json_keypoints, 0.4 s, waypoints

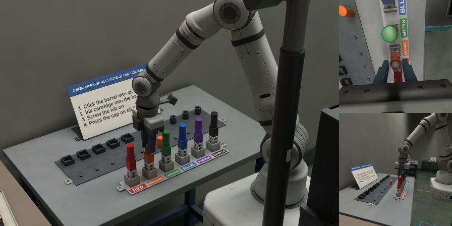R 412 233 116, 0 0 -100, -100 -4 0, 30. Base. Camera -820 907 1036, 74 -45 -49, -52 -85 -1
{"arm": {"points": [412.1, 232.7, 236.5, 437.3, 233.7, 116.5, 387.5, 231.6, 116.4]}, "base": [0.0, 0.0, 0.000]}

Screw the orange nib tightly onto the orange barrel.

{"arm": {"points": [412.0, 232.5, 236.2, 424.5, 254.4, 116.3, 400.0, 211.0, 116.1]}}
